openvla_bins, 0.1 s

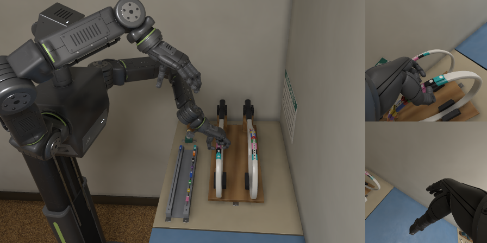R -12 -91 807, 8 83 56, 97 6 -22, 81, tips 13 -10 103, 18 89 104, 3 90 105, -11 90 102, -24 88 86. L 146 112 1298, 18 83 53, -98 9 19, 15, tips 14 -20 91, 14 -59 92, 5 -36 62, -8 -34 54, -18 -32 49. Base. Camera 1097, -8 -83 -56

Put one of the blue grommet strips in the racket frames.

128 128 128 128 128 128 255 128 128 128 128 128 128 128 128 128 128 128 128 128 128 128 122 118 127 128 128 128 48 128 128 128 128 128 128 128 128 128 128 128 128 128 128 128 128 128 128
